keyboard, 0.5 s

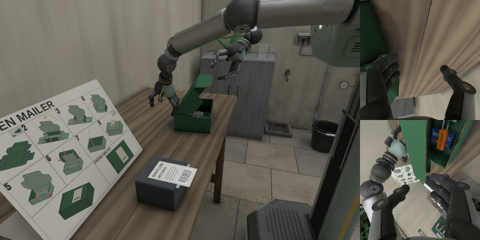R 159 214 934, -70 55 -46, 67 73 -13, 45, tips 0 -32 145, 23 30 147, 0 31 146, -23 30 147. L -84 390 968, -13 93 34, -96 -21 20, 90, tips 0 55 145, 23 -53 146, 0 -53 146, -23 -53 147. Base. Camera 460, -1 43 90, 100 1 0

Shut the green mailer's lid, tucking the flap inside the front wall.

R> a25 r7 w11 i3 e3 l20 L> s2 q1 middle 0 0 1
